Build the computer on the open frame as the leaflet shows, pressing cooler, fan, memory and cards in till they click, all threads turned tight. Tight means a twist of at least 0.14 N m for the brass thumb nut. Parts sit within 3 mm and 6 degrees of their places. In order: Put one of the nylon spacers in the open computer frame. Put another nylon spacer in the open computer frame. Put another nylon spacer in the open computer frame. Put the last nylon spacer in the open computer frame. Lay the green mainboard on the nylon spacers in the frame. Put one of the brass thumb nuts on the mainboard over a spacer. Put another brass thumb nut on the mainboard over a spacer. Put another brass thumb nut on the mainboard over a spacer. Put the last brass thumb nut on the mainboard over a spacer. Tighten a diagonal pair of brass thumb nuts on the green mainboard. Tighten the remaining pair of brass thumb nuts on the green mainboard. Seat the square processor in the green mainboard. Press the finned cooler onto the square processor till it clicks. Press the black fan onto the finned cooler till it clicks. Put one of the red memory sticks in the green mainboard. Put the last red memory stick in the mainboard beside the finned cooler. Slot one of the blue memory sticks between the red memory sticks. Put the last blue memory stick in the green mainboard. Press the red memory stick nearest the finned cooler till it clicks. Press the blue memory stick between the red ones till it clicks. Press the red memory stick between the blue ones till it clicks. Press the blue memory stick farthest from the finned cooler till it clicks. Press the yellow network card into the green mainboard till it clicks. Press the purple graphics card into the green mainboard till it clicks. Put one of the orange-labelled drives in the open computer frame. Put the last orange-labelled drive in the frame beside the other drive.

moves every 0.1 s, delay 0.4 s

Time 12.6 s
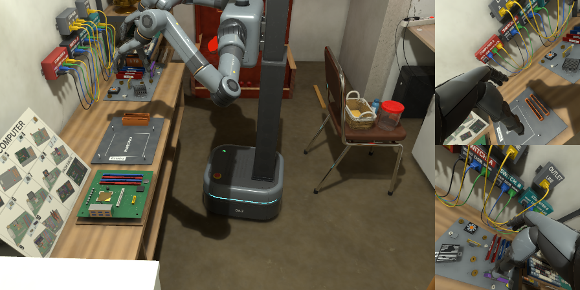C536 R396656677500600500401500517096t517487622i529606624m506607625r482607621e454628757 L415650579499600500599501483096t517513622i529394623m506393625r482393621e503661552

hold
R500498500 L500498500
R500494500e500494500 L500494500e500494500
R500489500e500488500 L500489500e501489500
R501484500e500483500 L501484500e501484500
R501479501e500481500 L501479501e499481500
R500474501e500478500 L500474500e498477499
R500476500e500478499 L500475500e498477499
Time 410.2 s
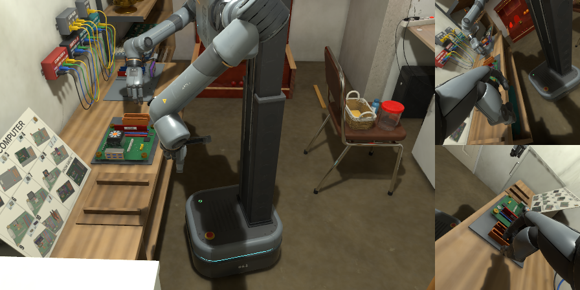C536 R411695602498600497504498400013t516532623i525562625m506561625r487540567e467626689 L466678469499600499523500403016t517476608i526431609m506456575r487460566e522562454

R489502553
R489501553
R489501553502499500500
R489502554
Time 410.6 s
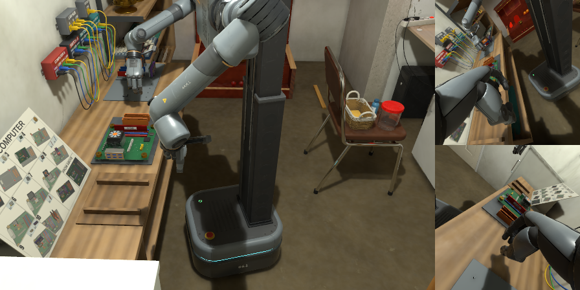C536 R406696625498600499504499400013t516532623i525562625m506561625r487540567e471616695 L466678469499600499523499403016t517476608i526431609m506456575r487460566e522561454

R488502553
R488502553
R489502553501500499500
R489502553
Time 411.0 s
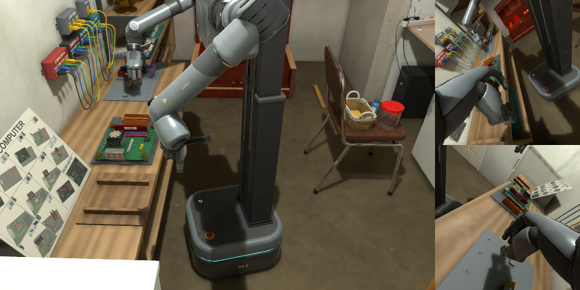C536 R401696648499600500505500400013t516532623i525562625m506561625r487540567e473612697 L466678469499600499523499403016t517476608i526431609m506456575r487460566e522562454

R489501550502500500500
R490501546e483500496
R493501535e484501496
R495500522
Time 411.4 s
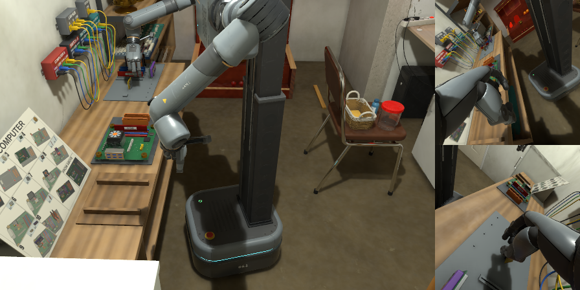C536 R396697672499600501505501400013t516532623i525562625m506561625r487540567e471612696 L466678469499600499523499403016t517476608i526431609m506456575r487460566e522561454

R498501511
R499500504
hold
hold
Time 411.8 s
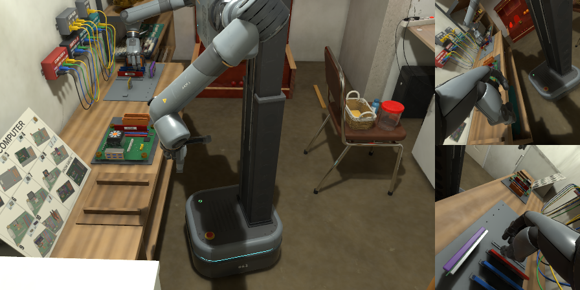C536 R392698691499600502505502400013t516532623i525562625m506561625r487540567e465614694 L466678469499600499523499403016t517476608i526431609m506456575r487460566e522561454

hold
R500506500
R501512499500499500500
R500518499
R499520499
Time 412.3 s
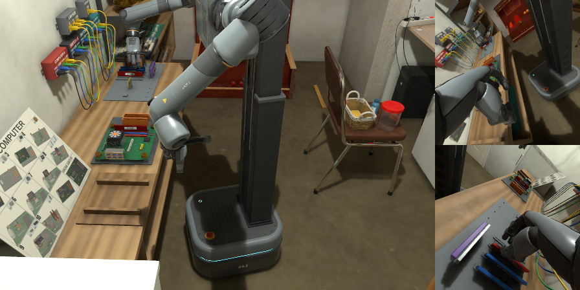C536 R391698694499600502505502400013t516532623i525562625m506561625r487540567e463614694 L466678469499600499523499403016t517476608i526431609m506456575r487460566e522561454

R500517500
R500511500
R500505500
R500502500
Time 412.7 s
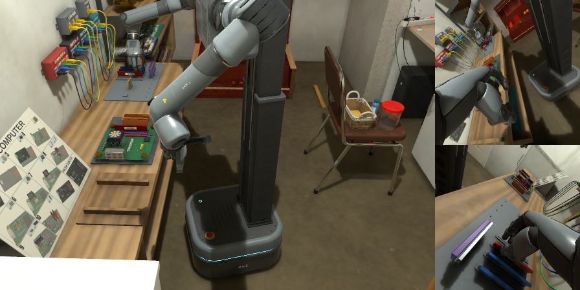C536 R391702694499600502506502400013t516532623i525562625m506561625r487540567e462617692 L466678469499600499523499403016t517476608i526431609m506456575r487460566e522561454

hold
hold
Rt501501500i500495499m500497500
Rt501504500i499493499m500495500
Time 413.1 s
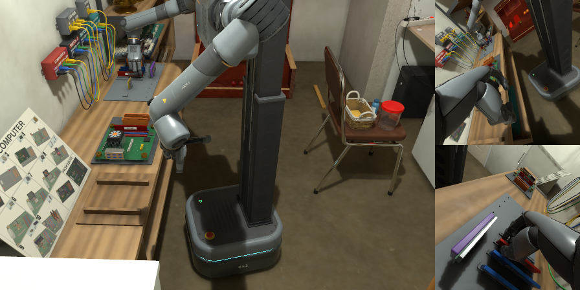C536 R391708693499600502506502400013t516532623i525562625m506561625r487540567e460620690 L466678469499600499523499403016t517476608i526431609m506456575r487460566e522561454

Rm500495500
Ri500495500m500495500
Rt500498500i500501500m500495500
Rt500501500i500499500m500499500
Rt501510497i500495498m500497498r500500498
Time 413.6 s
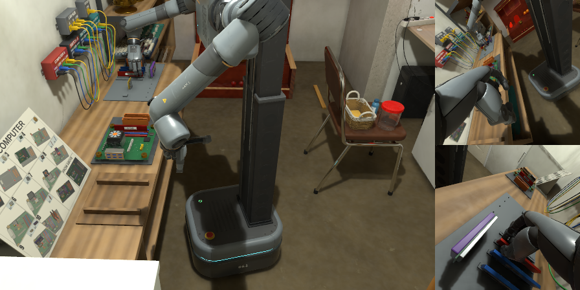C536 R391708693499600502506502400008t517533623i525558625m506559625r487540567e460620690 L466678469499600499523499403016t517476608i526431609m506456575r487460566e522561454

Rt502520493i499490496m500492495r500500497
Rt503524490i499487494m500489493
Rr500500497
Ri499487495m500489494r500500497
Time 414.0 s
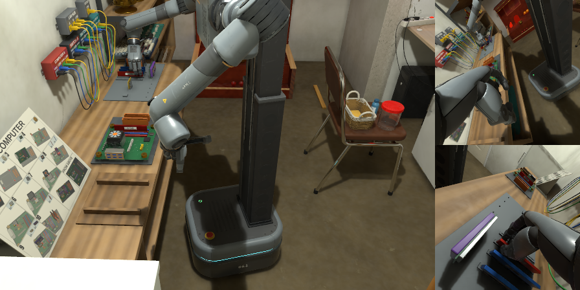C536 R391708693499600502506502400006t517534623i524557625m506554625r487540567e460620690 L466678469499600499523499403016t517476608i526431609m506456575r487460566e522561454

Rr500500497
R501499501r500500497
hold
Ri499486494r500501497
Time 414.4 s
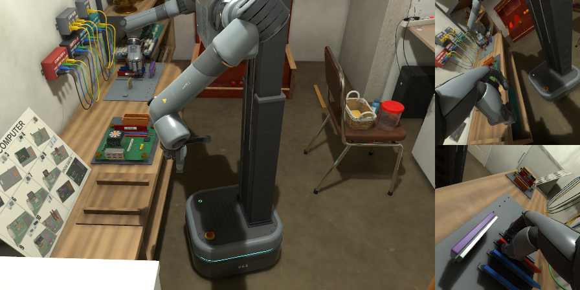C536 R391708693499600502506502400001t517537623i524556624m506554624r487540564e460620689 L466678469499600499523499403016t517476608i526431609m506456575r487460566e522562454

R500494501
R500488501
R501482500r500501499
R501479498
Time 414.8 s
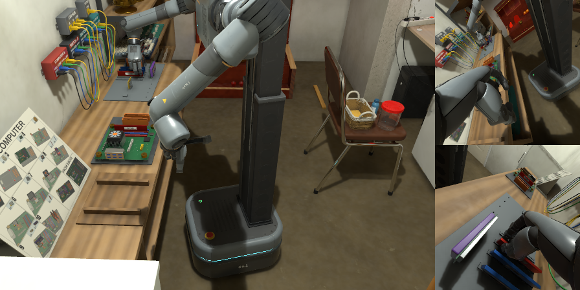C536 R391708693499600502506502400001t517537622i524556625m506554624r487540560e460620690 L466678469499600499523499403016t517476608i526431609m506456575r487460566e522561454

R500478495
R501479493
R503480490e508485509
R504481486e509484509
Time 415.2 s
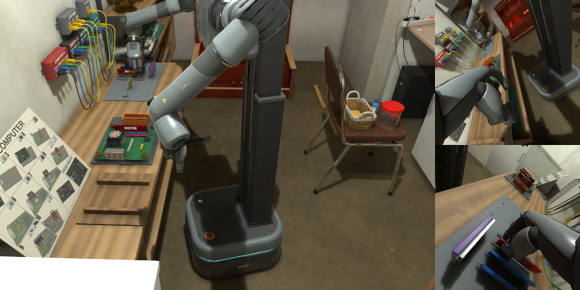C536 R391703694499600502506502400001t517537622i524556624m506554624r487542558e462618692 L466678469499600499523499403016t517476608i526431609m506456575r487460566e522561454

R506484476e512486508
R509487465499500499500e514487507
R512492456498500499500e513489506
R514496451
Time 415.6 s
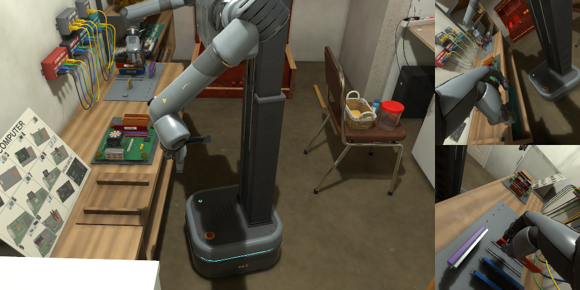C536 R392694691499600503506503400001t517537622i524556624m506554624r487542557e466612695 L466678469499600499523499403016t517476608i526431609m506456575r487460566e522561454

R514499449
R514500449498500500500
R514500449
R514500449498500499500
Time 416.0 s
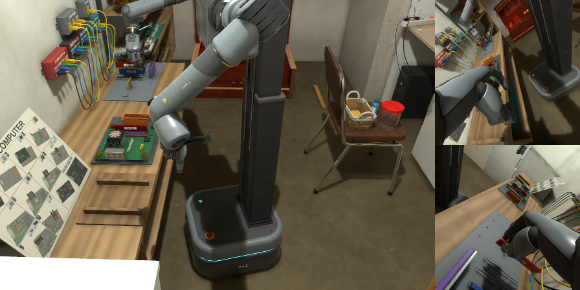C536 R396689677500600502506502400001t517538622i524556624m506554624r487542557e471606699 L466678469499600499523499403016t517476608i526431609m506456575r487460566e522562454

R513500448e498502499
R513500449498500500500e495504498
R513500449
R514500449
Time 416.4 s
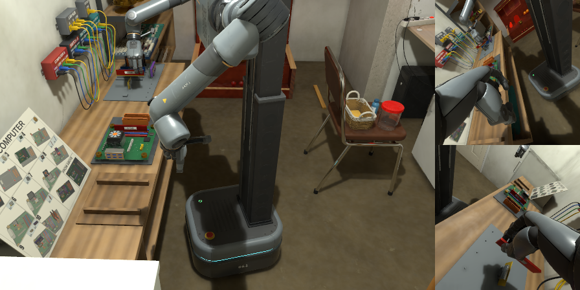C536 R402689655500600500506500400001t517538622i524556624m506554624r487542557e475605699 L466678469499600499523499403016t517476608i526431609m506456575r487460566e522562454

R514499448498500500500
R514500448
R513500449498499500500
R513500449
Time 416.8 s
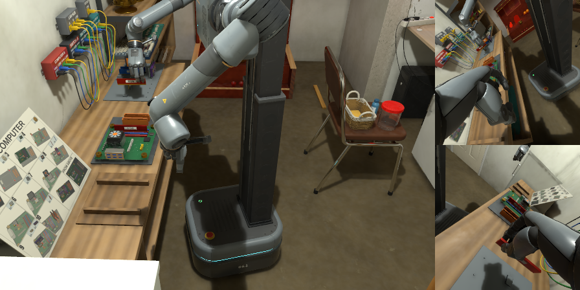C536 R408689632501600498506498400001t517538622i524556624m506554624r487542557e473607699 L466678469499600499523499403016t517476608i526431609m506456575r487460566e522562454

R514499449499500499500
R515499448
R514500449498500500500
R514500449
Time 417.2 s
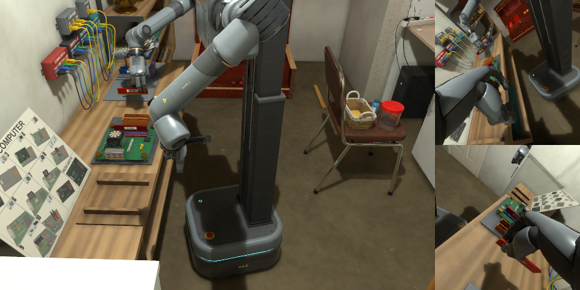C536 R414689610501600496506496400001t517538622i524556624m506554624r487542557e469615695 L466678469499600499523499403016t517476608i526431609m506456575r487460566e522561454

R514500449498500500500
R514499449
R514500449499500500500
R513503451498500500500e495526463
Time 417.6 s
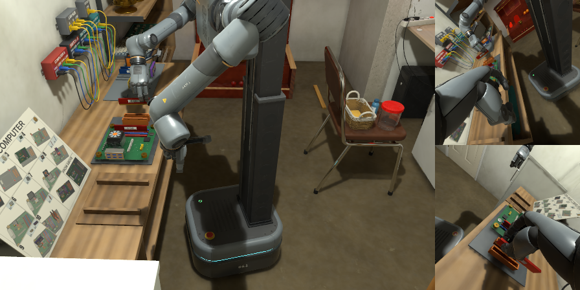C536 R420689588503600495507495400001t517538622i524556624m506554624r487542557e464628686 L466678469499600499523499403016t517476608i526431609m506456575r487460566e522561454

R511511461e500521468
R508518473
R504519486
R501515496
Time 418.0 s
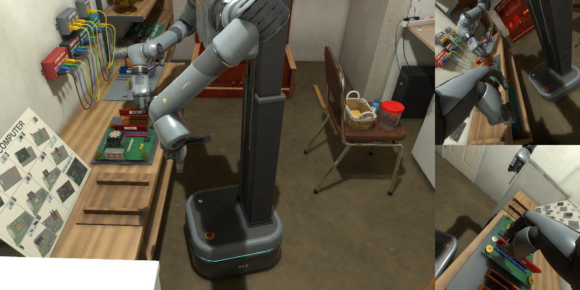C536 R426689565503600494506493400001t517538622i524556624m506554624r487542557e459641672 L466678469499600499523499403016t517476608i526431609m506456575r487460566e522561454

R500509501
hold
hold
hold
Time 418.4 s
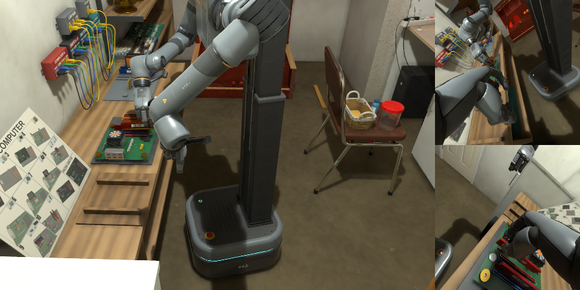C536 R429695553503600492506492401001t517538622i524556624m506554624r487542557e459648661 L466678469499600499523499403016t517476608i526431609m506456575r487460566e522561454

R500502500502500500500
R499504500503500499500
R499505499504500499500t502521491i499485494m500490495r500501499
R499505499504500499500
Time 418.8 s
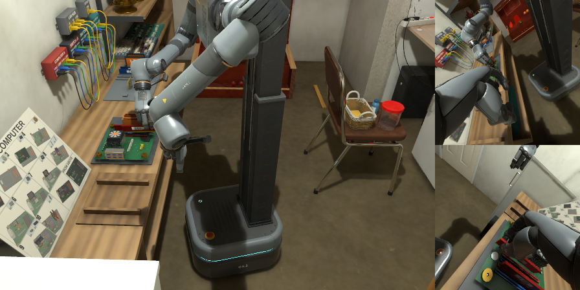C536 R429698553503600492506492401001t517538622i524556624m506554624r487542557e460648661 L466678469499600499523499403016t517476608i526431609m506456575r487460566e522561454

R499502500503500499500
R499500500
hold
hold
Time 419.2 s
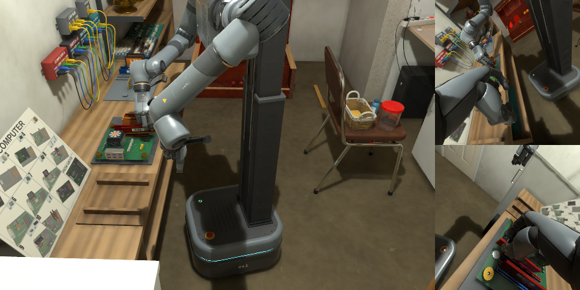C536 R429699553504600497506496400001t516538622i524555624m506554624r486543557e459648660 L466678469499600499523499403016t517476608i526431609m506456575r487460566e522562454

hold
R501500500499502501500
R501501500498505502500
R501502500498505502500
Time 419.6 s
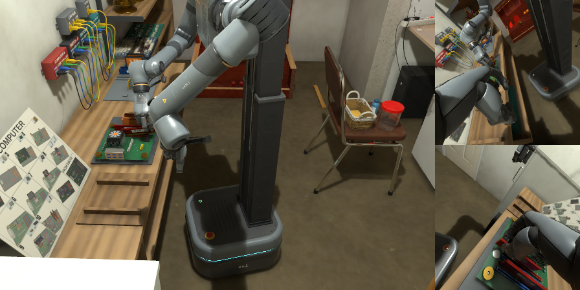C536 R429700553505600498506498400001t516538622i524555625m506555624r486543556e458648659 L466678469499600499523499403016t517476608i526431609m506456575r487460566e522561454

R501503499498503502500
R501503499
R500504500
hold
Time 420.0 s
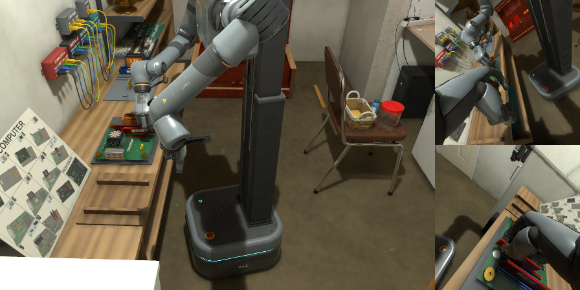C536 R429700553503600496502496400001t516538622i524555625m506555624r486543556e460649659 L466678469499600499523499403016t517476608i526431609m506456575r487460566e522562454

Rt504521491m500489494
hold
hold
Rt502511496i499493497m500494497
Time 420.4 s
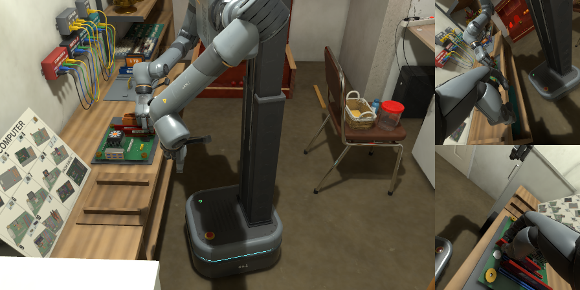C536 R429702552502600495500495400001t516538622i524555625m506555624r486543556e462650659 L466678469499600499523499403016t517476608i526431609m506456575r487460566e522561454

Rt499500500i500499500m500499500
Rt500499500i500501500m500501500
Rt500499500i500502500m500502500
Rt500499500i500502500m500502500
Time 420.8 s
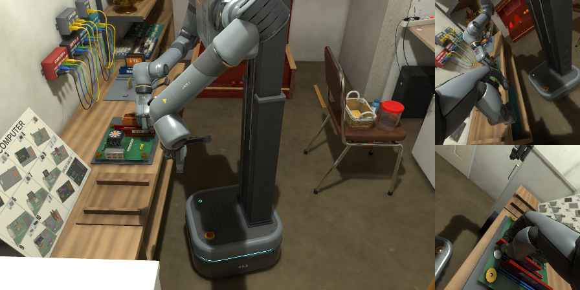C536 R429702552502600495500495400001t516538622i524555625m506555624r486543556e462650659 L466678469499600499523499403016t517476608i526431609m506456575r487460566e522562454

Rt500498500i500503500m500503500
Rt500497500
Rt500498500i500503500m500504500r500499502
Rr500498506
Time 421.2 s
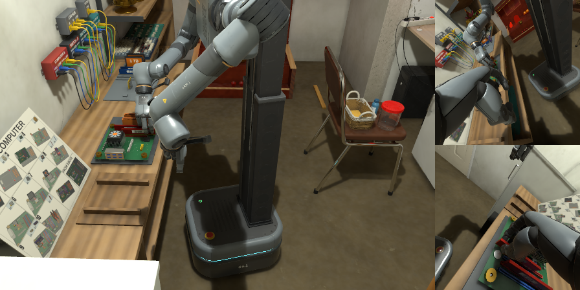C536 R429702552502600495500495400005t516535623i524557625m506557625r486543556e462650659 L466678469499600499523499403016t517476608i526431609m506456575r487460566e522562454

Ri500502500r500497506
R503500500t501500501r500498506
R509500500r500499505
R517501500t501500501
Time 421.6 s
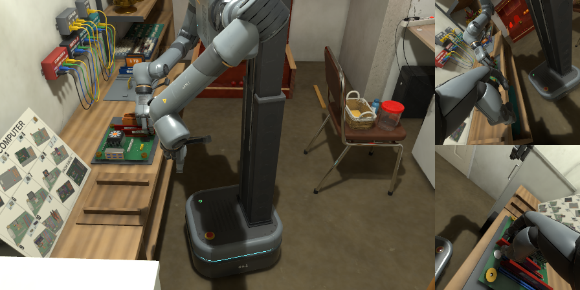C536 R429702552502600495500495400011t516533623i525560625m506560625r486542557e462650659 L466678469499600499523499403016t517476608i526431609m506456575r487460566e522562454

R524501499
R524503502501501500500
R518506507502502502500
R509507510503502502500
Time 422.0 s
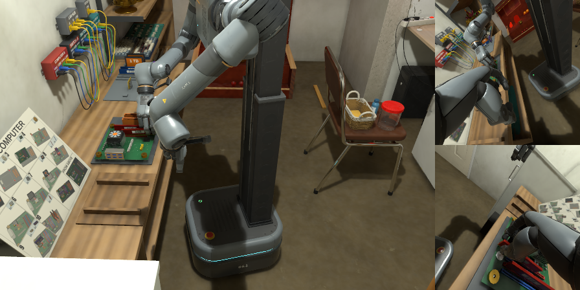C536 R431702552502600495500495400013t517532624i525562625m506562625r487540565e463650660 L466678469499600499523499403016t517476608i526431609m506456575r487460566e522561454

R500506508
R494504505501501501500r500500501 L500500500
R489502502
R486500500
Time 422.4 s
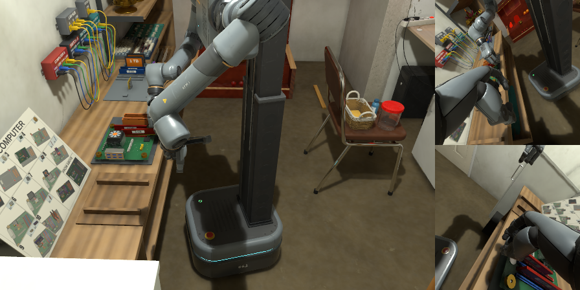C536 R440704554500600497498497400013t517532624i525562625m506562625r487540566e470651662 L466678469499600499523499403016t517476608i526431609m506456575r487460566e522562454

R484499500
R484499501
R485500501
R487500500
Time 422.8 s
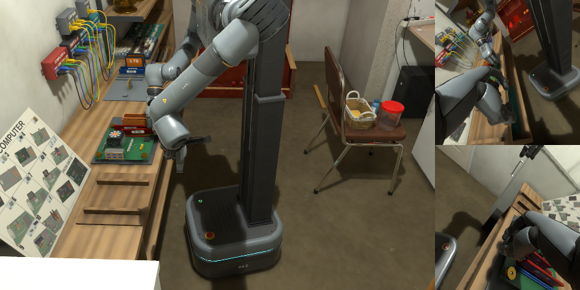C536 R437705556499600499497499400013t517532624i525562625m506562625r487540567e470650663 L466678469499600499523499403016t517476608i526431609m506456575r487460566e522561454

R490500500
R495497500
R503494500
R507486501
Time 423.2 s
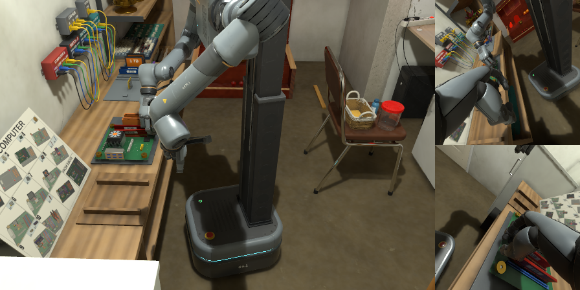C536 R430705556499600499497499400013t517532624i525562625m506562625r487540567e466650662 L466678469499600499523499403016t517476608i526431609m506456575r487460566e522561454

R506476502
R500474509e499495509
R494480523e501489519
R490490537501499499500e503482529
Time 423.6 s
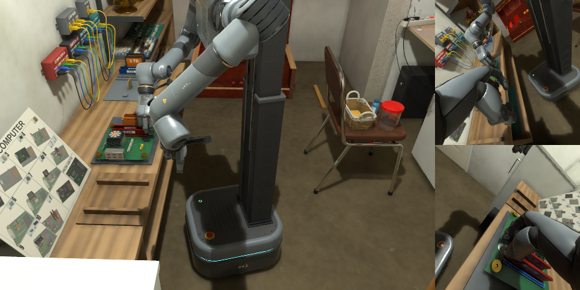C536 R430703556499600499497499400013t517532624i525562625m506562625r487540567e464649662 L466678469499600499523499403016t517476608i526431609m506456575r487460566e522561454

R488497547
R486501552
R486502553500499500500
R486502552
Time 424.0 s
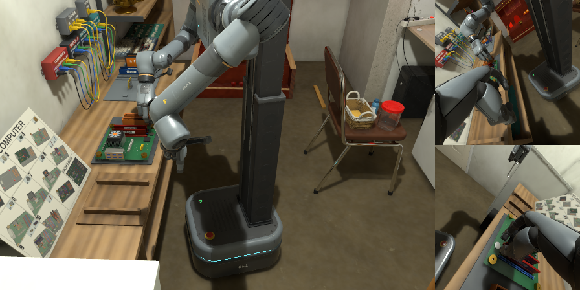C536 R429694563499600499497499400013t517532624i525562625m506562625r487540567e465647667 L466678469499600499523500403016t517476608i526431609m506456575r487460566e522562454

R486502551501499500500
R486502552
R485502553e505464521
R486502553e505466517
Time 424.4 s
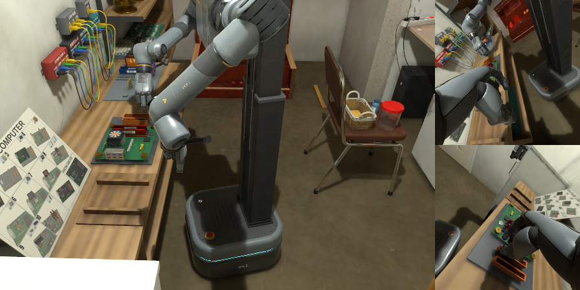C536 R423694585499600499499499400013t517532624i525562625m506562625r487540567e467634682 L466678469499600499523499403016t517476608i526431609m506456575r487460566e522561454

R486502552501499499500e504469514
R486502552
R486502552501499500500
R486502552
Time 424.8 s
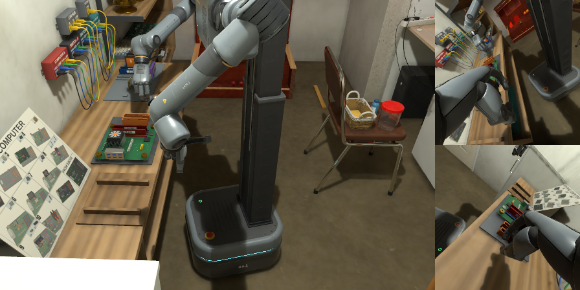C536 R417695607499600500500500400013t517532624i525562625m506562625r487540567e469618694 L466678469499600499523500403016t517476608i526431609m506456575r487460566e522561454

R486502552
R486502552500499500500
R487502552
R487502552501499499500
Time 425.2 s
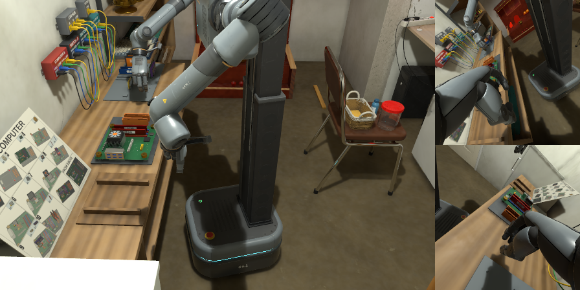C536 R411695630499600501501501400013t517532624i525562625m506562625r487540567e471606699 L466678469499600499523499403016t517476608i526431609m506456575r487460566e522561454

R486502552
R486502552501499500500
R486502552501499500500e492506497
R486502551501499500500e488507496
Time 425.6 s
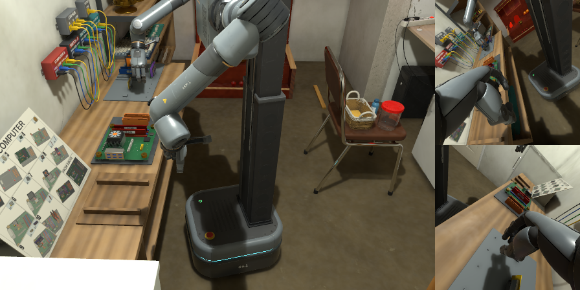C536 R405696652499600500502500400013t517532624i525562625m506562625r487540567e473602700 L466678469499600499523499403016t517476608i526431609m506456575r487460566e522561454

R485502552501499500500e485510494
R487502550
R488502546501499500500
R490501538
